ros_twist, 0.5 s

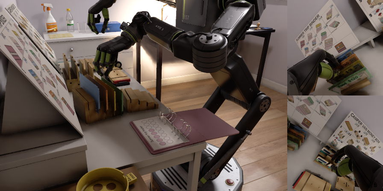R 448 -201 247, 0 0 -100, 100 -6 0, 12, tips 15 34 124, 23 60 126, 6 61 125, -10 40 66, -21 39 59. L 522 67 148, 28 4 -96, -95 -10 -29, 7, tips 15 -36 124, 23 -58 125, 6 -58 125, -10 -40 66, -22 -39 59. Base. Camera 752 850 418, -40 -82 -41, -90 44 0

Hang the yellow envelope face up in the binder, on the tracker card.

right_twist: {linear: {x: 0.000, y: 0.000, z: 0.000}, angular: {x: 0.00, y: 0.00, z: 0.00}}
right_gripper: {position: 0.012}
right_thumb: {thumb_x: 0.000, thumb_y: 0.000, thumb_z: 0.000}
right_index: {index_x: 0.000, index_y: 0.000, index_z: 0.000}
right_middle: {middle_x: 0.000, middle_y: 0.000, middle_z: 0.000}
right_ring: {ring_x: 0.000, ring_y: 0.000, ring_z: 0.000}
right_little: {little_x: 0.000, little_y: 0.000, little_z: 0.000}
left_twist: {linear: {x: 0.002, y: -0.001, z: -0.077}, angular: {x: -0.02, y: -0.06, z: -0.02}}
left_gripper: {position: 0.007}
left_thumb: {thumb_x: 0.000, thumb_y: 0.000, thumb_z: 0.000}
left_index: {index_x: 0.000, index_y: 0.000, index_z: 0.000}
left_middle: {middle_x: 0.000, middle_y: 0.000, middle_z: 0.000}
left_ring: {ring_x: 0.000, ring_y: 0.000, ring_z: 0.000}
left_little: {little_x: 0.000, little_y: 0.000, little_z: 0.000}
cmd_vel: {linear: {x: 0.000, y: 0.000}, angular: {z: 0.000}}
